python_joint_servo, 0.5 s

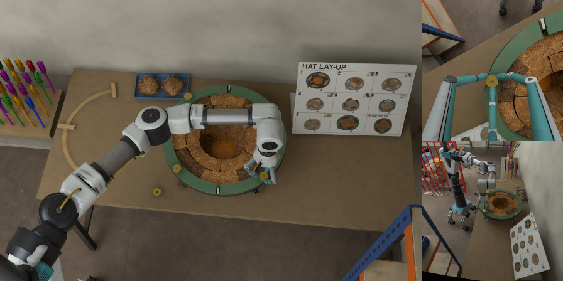R joints 116 99 59 59 -82 -96 -121, -387 -693 138, 0 1 -100, 81 -58 0, 24, tips 0 -19 198, 14 8 197, -18 10 199. Torso joints 312. Base. Camera -591 15 1748, 23 -41 -88, -89 -46 -2
arm.servo_j([2.018, 1.731, 1.035, 1.021, -1.436, -1.675, -2.105])
arm.gripper.move(0.024)
arm.move_thumb(0.000, -0.019, 0.198)
arm.move_index(0.014, 0.008, 0.197)
arm.move_middle(-0.018, 0.010, 0.199)
torso.move(0.312)
base.move(0.000, 0.000, 0.000)

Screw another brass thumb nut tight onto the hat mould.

arm.servo_j([2.014, 1.725, 1.044, 1.031, -1.441, -1.669, -1.186])
arm.gripper.move(0.009)
arm.move_thumb(0.000, -0.012, 0.196)
arm.move_index(0.007, 0.006, 0.195)
arm.move_middle(-0.008, 0.003, 0.195)
